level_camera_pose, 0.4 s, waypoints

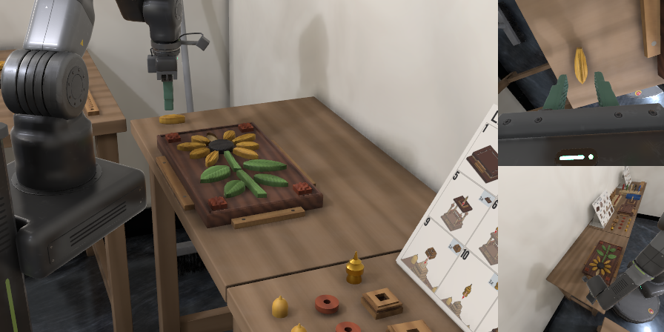R -190 624 1641, 0 100 0, 9 0 -100, 38. Camera 679, 0 44 90, 100 0 0
R452656660500600500509500400038

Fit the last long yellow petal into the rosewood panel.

R453664660500600500509500400038
